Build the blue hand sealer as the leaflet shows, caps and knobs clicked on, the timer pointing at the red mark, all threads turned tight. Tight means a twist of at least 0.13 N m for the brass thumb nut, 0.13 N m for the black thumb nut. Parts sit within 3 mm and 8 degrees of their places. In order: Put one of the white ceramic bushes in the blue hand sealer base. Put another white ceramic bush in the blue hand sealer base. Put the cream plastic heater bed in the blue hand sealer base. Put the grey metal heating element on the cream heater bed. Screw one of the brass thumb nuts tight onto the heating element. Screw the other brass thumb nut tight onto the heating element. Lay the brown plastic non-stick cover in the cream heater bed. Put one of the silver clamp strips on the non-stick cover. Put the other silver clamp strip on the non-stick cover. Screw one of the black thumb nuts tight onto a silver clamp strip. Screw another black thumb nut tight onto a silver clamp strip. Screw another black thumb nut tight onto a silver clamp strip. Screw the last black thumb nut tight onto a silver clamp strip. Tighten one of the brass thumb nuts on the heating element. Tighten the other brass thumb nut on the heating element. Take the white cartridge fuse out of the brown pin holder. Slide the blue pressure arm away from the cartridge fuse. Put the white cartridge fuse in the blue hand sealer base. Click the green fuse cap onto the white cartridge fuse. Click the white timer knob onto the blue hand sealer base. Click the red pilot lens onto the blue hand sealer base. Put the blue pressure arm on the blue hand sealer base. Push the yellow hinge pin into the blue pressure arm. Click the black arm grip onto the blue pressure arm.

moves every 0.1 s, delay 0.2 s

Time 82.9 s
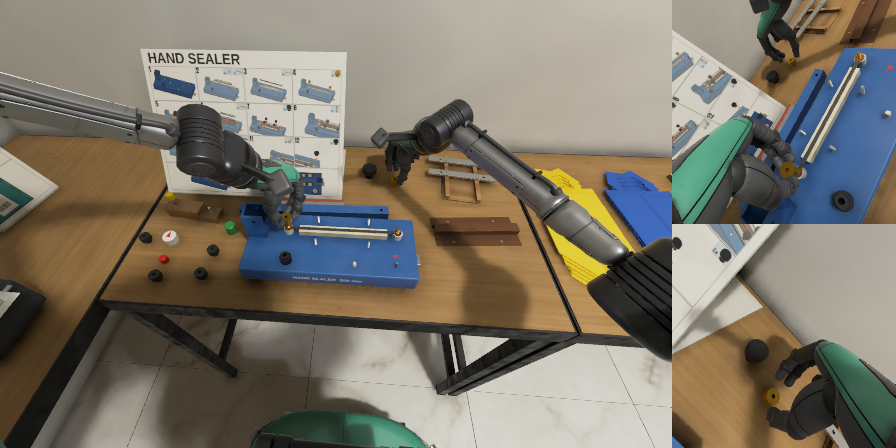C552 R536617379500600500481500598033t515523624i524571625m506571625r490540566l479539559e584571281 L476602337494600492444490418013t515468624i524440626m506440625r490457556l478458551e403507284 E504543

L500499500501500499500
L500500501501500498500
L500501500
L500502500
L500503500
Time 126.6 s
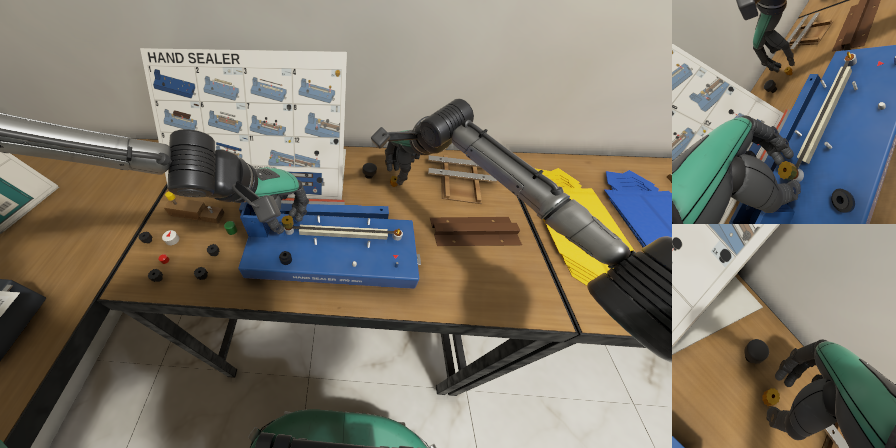C552 R537617378500600500481500598033t515523624i524571625m506571625r490540566l479539559e584571281 L477606337499600501447500415027t515474625i523432625m507432625r490460566l479461560e397516284 E504543

L501500499500480500500t500494500i500505500m500505500
L501500500500518500500t501497499i500501500m500501500
L499500500499542501500t501493498i500501500m500502499r500500499l500500499
L499501499499548500500t500488496i500503499m499504498r500500497l501500497
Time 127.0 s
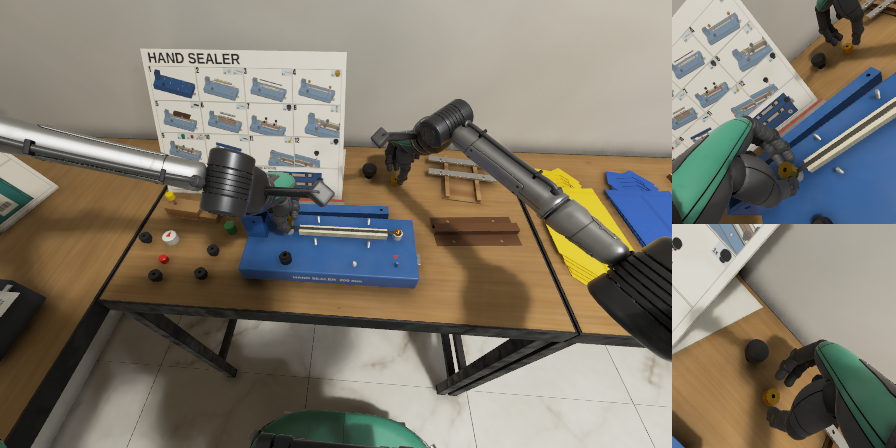C552 R536617378500600500481500598033t515523624i524571625m506571625r490540566l479539559e584571281 L477606337499600502476502403017t515470625i523438625m507437626r490460566l479461560e400517286 E504543

L499501499500543500500t499487496i499504498m499505498
L500499501501531499500t499489497r500500497l501499497
L500499502500521499500m500506498r500500497l501500497
L499499502500516500500t498490497r500500497l500500498e516483504
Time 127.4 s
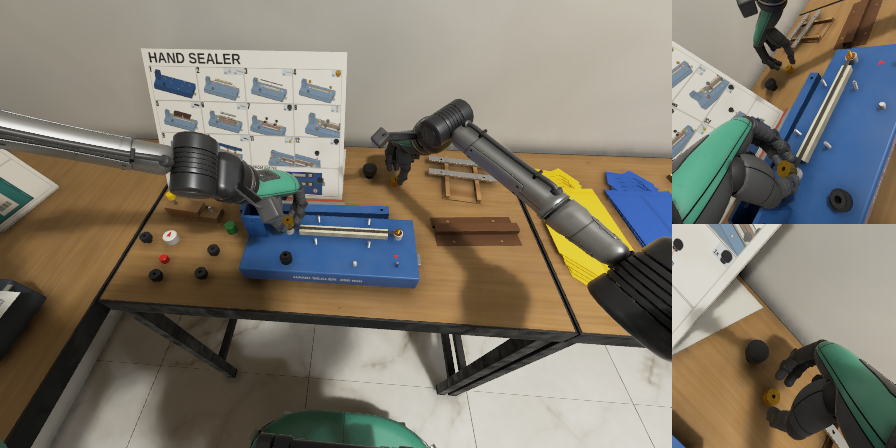C552 R537617379500600500481500598033t515523624i524571625m506571625r490540566l479539559e584571282 L477606336499600502429500429014t517467624i523438625m506437625r490460563l479461557e401508284 E504543

L500499503501514500500r500500497l500500498e498505501
L501499502500514499500
L501499502500515499500m500504498r500499498l500499498
L500499501500515500500
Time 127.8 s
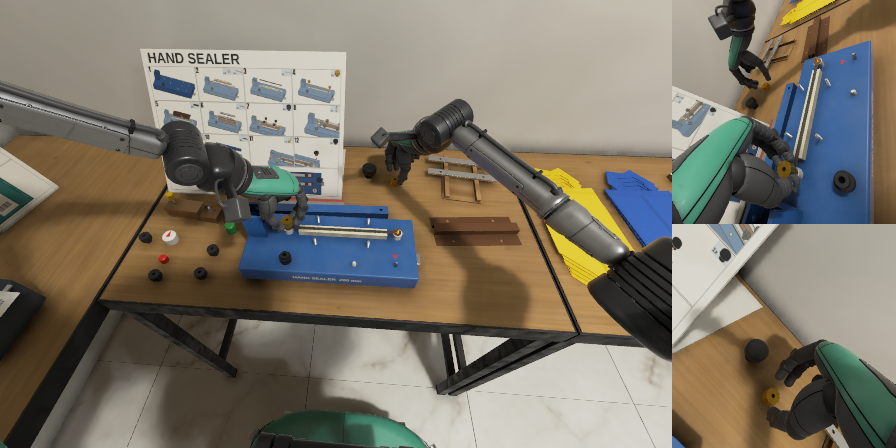C552 R536617379500600500481500598033t515523624i524571625m506571625r490540566l479539559e584571282 L476606337499600502415500447015t517468625i523439624m506438625r491460559l479461554e401508284 E504543

L501499501501522500500
L501499501500532500500t497489497i500502500r499499499l500499499
L500499501500539499500e504526510
L501499501500546499500e519511519
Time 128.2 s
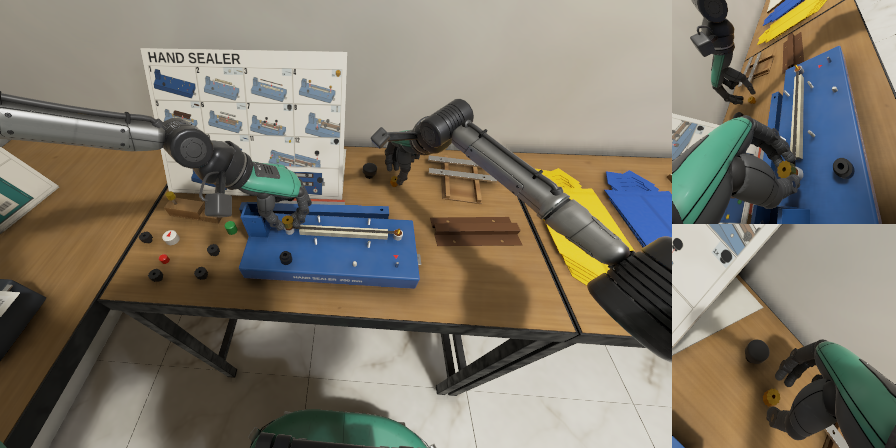C552 R536617379500600500481500598033t515523624i524571625m506571625r490540566l479539559e584571282 L476606336498600502404499472015t517468625i523439624m506438624r491459558l479460552e396522284 E504543

L502499501500551500500t497492498m500503499r500499499e533501527
L502499501499554500500t499498500i500501500m500502500r501500500e544494530
L502499500499551500500t500501500i500499500m500499500e545495527
L502499500499534499500t500501500r500501501
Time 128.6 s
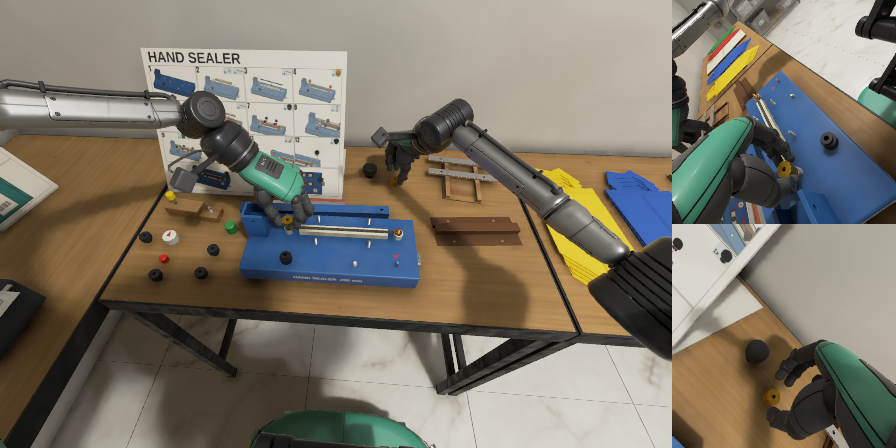C552 R537617378501600500481500598033t515523624i524571625m506571625r490540566l479539559e584571281 L476606336499600502407498537015t517468625i523439625m506437625r490458557l478459552e407523293 E504543

Lt500501500i500498500m500498500
L501499500500503500500t499501499i500497500m500497500
Lt499502499i500497500m500497500e503495500
Lt499502499i500499500
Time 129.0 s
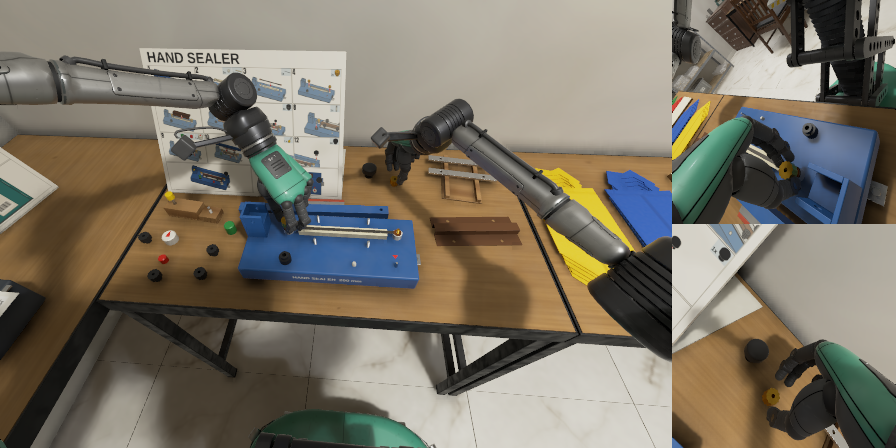C552 R536617378500600500481500598033t515523624i524571625m506571625r490540566l479539559e584571281 L476606336500600502428499570020t517471625i523437625m506436625r490459558l478459552e414524297 E504543

hold
L500500499500496500500
L499500500500478500500
L499500500500459500500m500501500
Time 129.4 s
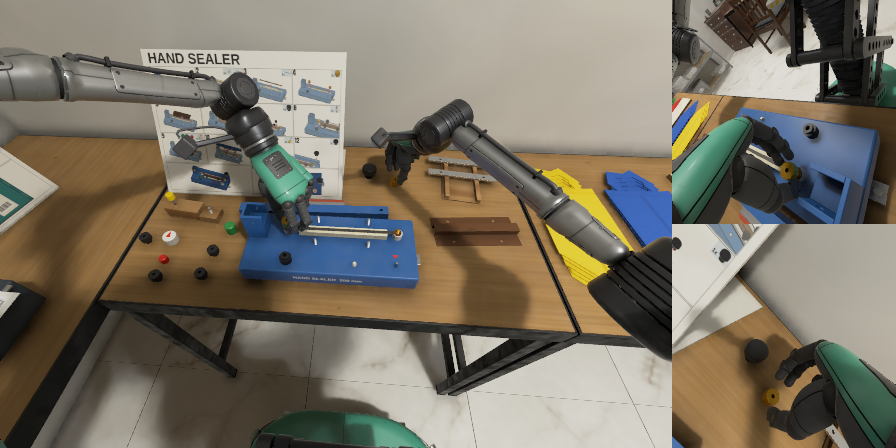C552 R536617379500600500481500598033t515523624i524571625m506571625r490540566l479539559e584571281 L477606337500600502429498570024t517473624i523435625m506433625r490459558l478459552e415523297 E504543

L499499499500448499500t500501500i500499500m500501500r500500502l500501501
L500499499500445499500t499501500m500499500r500501503l501502503
L500499500501445499500i500498500r500500505l500502505
L502499500501448499500r500500504
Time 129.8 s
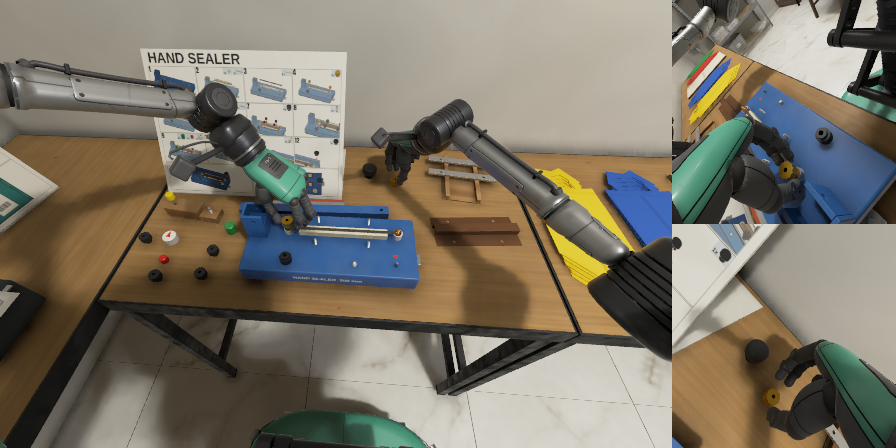C552 R537617379500600500481500598033t515523624i524571625m506571625r490540566l479539559e584571281 L477606337499600502402499519024t516474624i523435625m506434625r490460559l478459552e403517289 E504543

L501499500500459499500r500499503l500500503
L499499500500470500500r500500502
L498499501500480500500r500500502l501500502e525472500
L499499501501490500500r500500502e513487500
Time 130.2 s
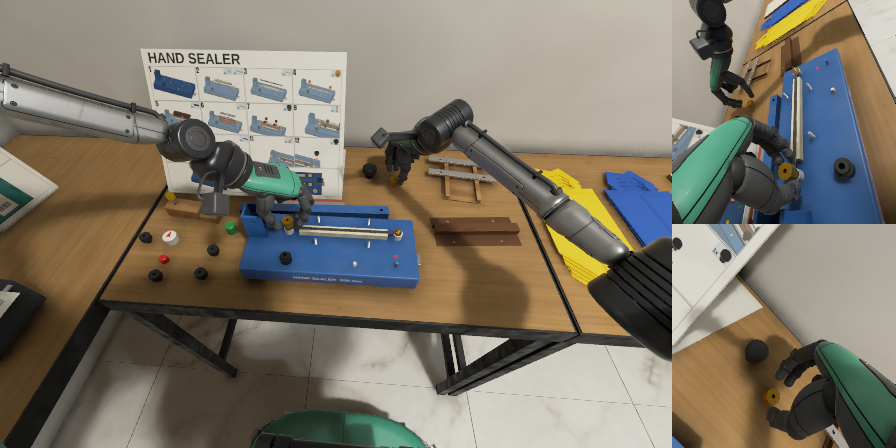C552 R536617379500600500481500598033t515523624i524571625m506571625r490540566l479539559e584571282 L477606337500600501410501455026t516474624i523433625m506433625r490460563l478461557e409501286 E504543

hold
L500500500500499500500l500500501
hold
hold
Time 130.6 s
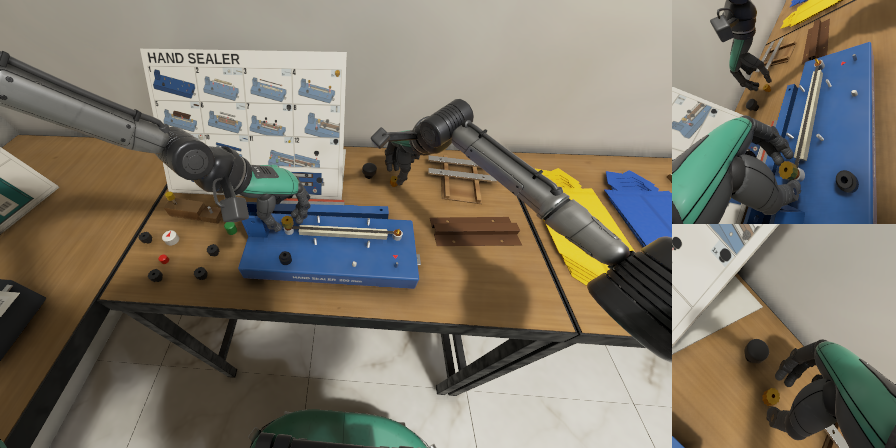C552 R536617379500600500481500598033t515523624i524571625m506571625r490540566l479539559e584571281 L477606337500600502417501444026t516474624i523433625m506433625r490460566l479461559e412497286 E504543

hold
Le495503499
hold
Le491507499
